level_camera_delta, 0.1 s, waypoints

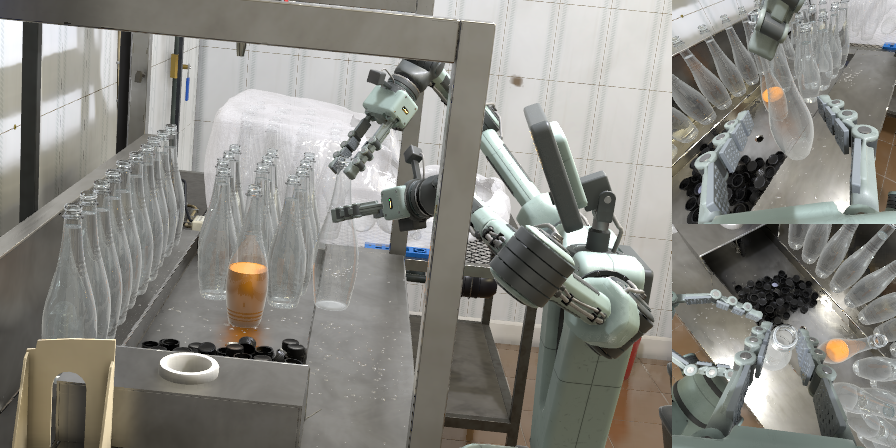R 52 348 1801, -51 77 -39, -61 0 79, 32. L 81 423 1757, -57 37 73, 79 0 61, 82. Camera 1494, 2 25 97, 100 -9 0

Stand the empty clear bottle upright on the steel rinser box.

R500500500500500500499 L479499527499500500500
